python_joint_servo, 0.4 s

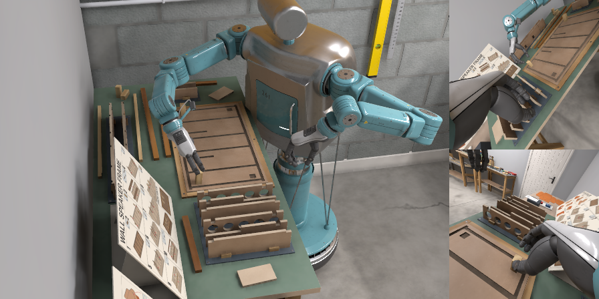R joints 93 13 -74 63 104 -65 -9, 577 40 82, -32 20 -92, 50 86 1, 32, tips 15 23 124, 21 71 125, 4 70 126. L joints 92 87 -57 120 111 -74 -15, 422 326 173, 0 0 -100, -64 76 0, 21, tips 15 -29 124, 21 -65 125, 4 -65 126. Torso joints 216. Base. Camera 1494 1064 1197, -56 -56 -61, -71 71 1
right.servo_j([1.629, 0.229, -1.288, 1.100, 1.812, -1.139, -0.155])
right.gripper.move(0.032)
right.move_thumb(0.015, 0.023, 0.124)
right.move_index(0.021, 0.071, 0.125)
right.move_middle(0.004, 0.070, 0.126)
left.servo_j([1.608, 1.522, -0.996, 2.092, 1.937, -1.292, -0.261])
left.gripper.move(0.021)
left.move_thumb(0.015, -0.029, 0.124)
left.move_index(0.021, -0.065, 0.125)
left.move_middle(0.004, -0.065, 0.126)
torso.move(0.216)
base.move(0.000, 0.000, 0.000)

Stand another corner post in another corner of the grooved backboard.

right.servo_j([1.578, 0.231, -1.296, 1.102, 1.784, -1.100, -0.171])
left.move_thumb(0.016, -0.029, 0.124)
